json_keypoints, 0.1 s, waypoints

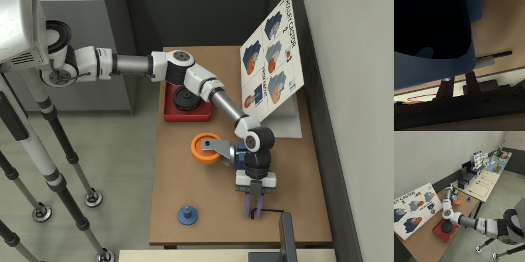R 689 -476 16, -21 -55 -81, 94 -35 0, 22. Camera 425 -947 1150, 13 57 -81, 97 -26 -3
{"arm": {"points": [713.8, -410.3, 112.9, 669.1, -468.6, 15.7, 708.6, -483.4, 15.6]}}

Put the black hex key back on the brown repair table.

{"arm": {"points": [716.2, -405.3, 167.7, 671.4, -463.5, 70.4, 711.2, -478.3, 70.2]}}
